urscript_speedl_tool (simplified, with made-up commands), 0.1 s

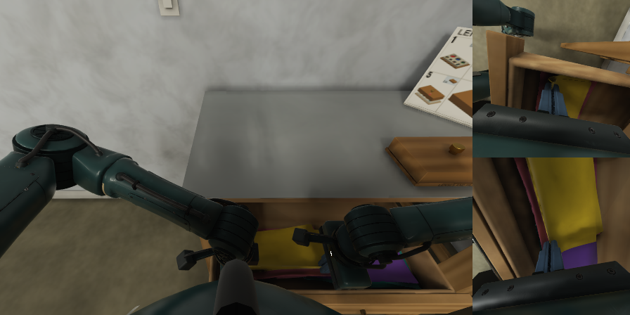R 198 492 171, 0 99 11, -1 -11 99, 2. L -4 494 172, 0 99 12, 0 -12 99, 2. Base. Head 0 43. Camera 1284, 0 68 73, 100 0 0

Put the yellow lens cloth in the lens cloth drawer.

right: speedl(in_tool([-0.002, -0.005, -0.003, 0.00, 0.05, 0.00]), a=5)
right: rq_move(211)
left: speedl(in_tool([0.000, 0.000, 0.000, 0.00, 0.04, 0.01]), a=5)
left: rq_move(212)
set_base([0.000, 0.000, 0.00])
set_head([0.00, 0.00])
